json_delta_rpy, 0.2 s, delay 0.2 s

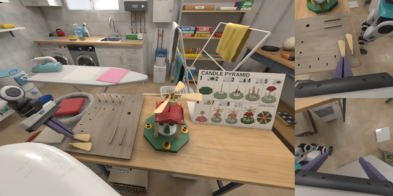R 222 -458 133, 0 0 -100, 1 -100 0, 128. L 200 518 47, 20 -43 -88, -91 -41 0, 3. Base. Head 31 39. Camera 143 45 511, 66 40 -63, 52 -85 0

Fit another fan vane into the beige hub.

{"left": {"position": {"x": 13.2, "y": -7.6, "z": 34.0}, "rotation": {"roll": -0.1, "pitch": 0.6, "yaw": 5.4}, "grip": 0.00}}
